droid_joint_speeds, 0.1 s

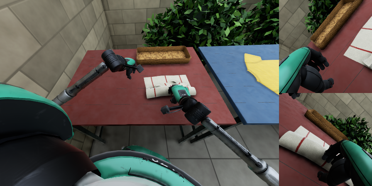R joints 28 37 -57 121 -2 -56 50, 457 -11 49, 33 15 -93, 86 37 36, 31, tips 15 24 124, 21 69 125, 4 70 125, -12 69 122, -27 72 110. L joints 17 47 -19 126 21 -79 39, 488 240 109, 12 6 -99, -99 -3 -13, 31, tips 15 -24 124, 21 -70 125, 4 -69 125, -12 -70 121, -27 -71 109. Torso joints 268. Base. Camera 114 28 512, 53 24 -81, 36 -93 -4

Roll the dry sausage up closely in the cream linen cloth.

[0.00, 0.00, 0.00, 0.00, 0.00, 0.00, 0.00, 0.65, 0.199, 0.126, -0.040, 0.010, 0.170, -0.015, 0.000, 0.115, 0.020, -0.005, 0.064, 0.010, -0.010, 0.019, 0.000, 0.00, 0.00, 0.00, 0.00, 0.00, 0.00, 0.00, 0.68, 0.000, 0.000, 0.000, 0.000, 0.000, 0.000, 0.000, 0.000, 0.000, 0.000, 0.000, 0.000, 0.000, 0.000, 0.000, 0.000, 0.000, 0.000, 0.00]
